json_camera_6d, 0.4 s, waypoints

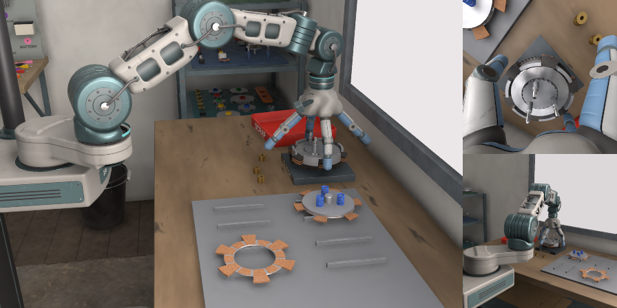R 214 -14 1302, 2 91 41, -11 -40 91, 157, tips 0 -88 158, 124 0 138, 0 88 158, -124 0 138. Base. Camera 582, -2 -91 -41
{"arm": {"position": [0.214, -0.014, 1.302], "rotation": [-0.993, 0.061, -0.097, -0.114, -0.402, 0.908], "gripper": 0.157, "thumb": [0.000, -0.088, 0.158], "index": [0.124, 0.000, 0.138], "middle": [0.000, 0.088, 0.158], "ring": [-0.124, 0.000, 0.138]}, "base": [0.000, 0.000, 0.000]}

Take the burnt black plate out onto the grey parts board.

{"arm": {"position": [0.214, -0.013, 1.302], "rotation": [-0.993, 0.062, -0.097, -0.113, -0.403, 0.908], "gripper": 0.155, "thumb": [0.000, -0.086, 0.158], "index": [0.124, 0.000, 0.138], "middle": [0.000, 0.086, 0.158], "ring": [-0.125, 0.000, 0.138]}, "base": [0.000, 0.000, 0.000]}
